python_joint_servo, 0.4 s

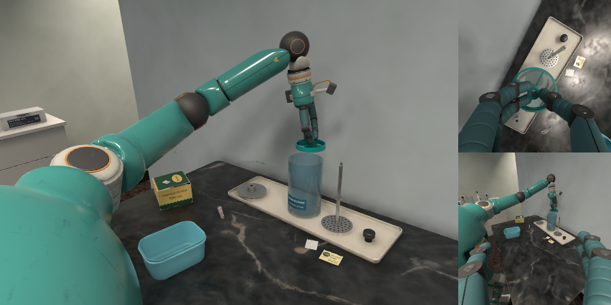R joints 64 56 26 106 128 -93 63, 430 -216 360, 1 98 -22, 100 0 2, 126, tips 0 -75 146, 12 74 147, -12 74 147. L joints 103 78 -39 65 -94 107 -112, 611 434 234, 17 -10 -98, -56 -83 -1, 9, tips 0 14 145, 12 -12 146, -12 -12 146. Torso joints 345. Base. Camera 217 -264 508, 22 90 -37, 96 -26 -6
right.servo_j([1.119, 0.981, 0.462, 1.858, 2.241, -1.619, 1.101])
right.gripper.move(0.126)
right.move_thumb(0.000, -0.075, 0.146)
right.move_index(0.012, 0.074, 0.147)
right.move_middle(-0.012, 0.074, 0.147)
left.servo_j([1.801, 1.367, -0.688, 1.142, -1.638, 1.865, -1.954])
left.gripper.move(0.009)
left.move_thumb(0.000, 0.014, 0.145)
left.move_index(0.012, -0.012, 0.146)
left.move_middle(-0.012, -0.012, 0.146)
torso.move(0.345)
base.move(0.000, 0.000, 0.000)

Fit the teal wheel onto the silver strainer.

right.servo_j([1.121, 0.982, 0.462, 1.859, 2.241, -1.618, 1.103])
left.servo_j([1.903, 1.243, -0.792, 1.148, -1.628, 1.834, -1.895])
left.gripper.move(0.000)
left.move_thumb(0.000, 0.003, 0.140)
left.move_index(0.012, -0.002, 0.143)
left.move_middle(-0.012, -0.004, 0.143)
